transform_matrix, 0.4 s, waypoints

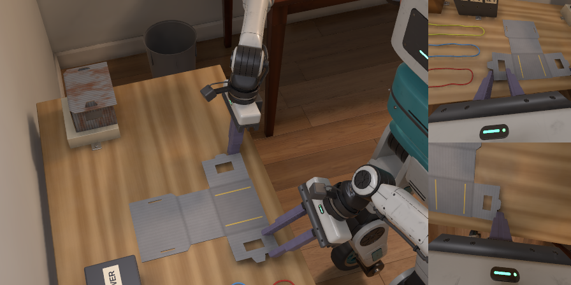R 452 -232 14, 15 4 -99, -17 -98 -7, 0. L 494 34 27, 61 -27 -74, -15 -96 23, 37. Base. Camera 847 561 1083, -26 -59 -76, -90 43 -2
right matrix: 0.975 -0.165 0.147 0.452 -0.173 -0.984 0.041 -0.232 0.138 -0.065 -0.988 0.014; gripper: 0.000
left matrix: 0.778 -0.152 0.609 0.494 0.026 -0.962 -0.273 0.034 0.628 0.228 -0.744 0.027; gripper: 0.037
base: 0.000 0.000 0.000

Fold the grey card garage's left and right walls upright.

right matrix: 0.975 -0.163 0.149 0.453 -0.171 -0.984 0.045 -0.229 0.139 -0.069 -0.988 0.023
left matrix: 0.786 -0.154 0.599 0.491 0.048 -0.950 -0.307 0.015 0.617 0.270 -0.739 0.059; gripper: 0.036
